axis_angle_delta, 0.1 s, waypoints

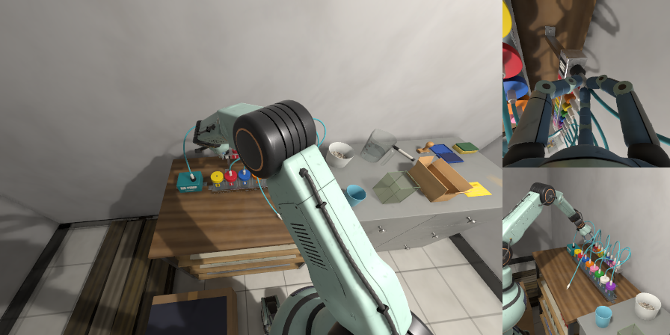R 657 261 989, 60 -16 -79, 76 -21 62, 8, tips 0 -15 147, 9 4 143, -11 4 144. Base. Head -6 50. Camera 47 202 1552, 64 -7 -77, -11 -99 0

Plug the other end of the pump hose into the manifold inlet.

position: -0.1 0.0 0.0; rotation: -0.23 0.97 0.06 0.2; gripper: 3.3; thumb: 0.0 -0.5 0.0; index: 1.5 1.0 0.4; middle: -1.2 1.0 0.4
base: 0.0 0.0 0.0
head: -0.7 -0.1
